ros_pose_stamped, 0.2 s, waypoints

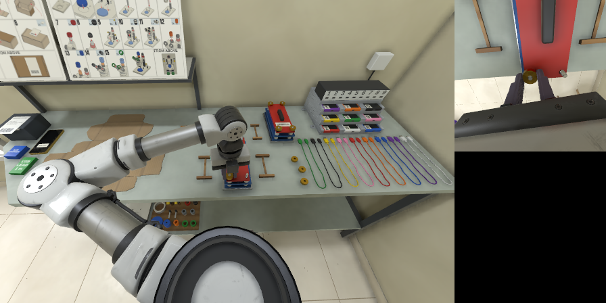R 555 -7 87, 0 0 -100, 18 -98 0, 25. Base. Head 0 50. Camera 247 0 576, 64 0 -77, 0 -100 0
pose: {position: {x: 0.5549, y: -0.0066, z: 0.0873}, orientation: {x: 0.996, y: 0.093, z: 0.001, w: 0.001}}
gripper: {position: 0.0253}
base: {forward: 0.0000, left: 0.0000, turn_left: 0.000}
head: {pan: 0.003, tilt: 0.873}

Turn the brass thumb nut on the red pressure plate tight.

pose: {position: {x: 0.5550, y: -0.0066, z: 0.0874}, orientation: {x: 0.991, y: -0.134, z: 0.000, w: 0.001}}
gripper: {position: 0.0175}
head: {pan: 0.006, tilt: 0.872}
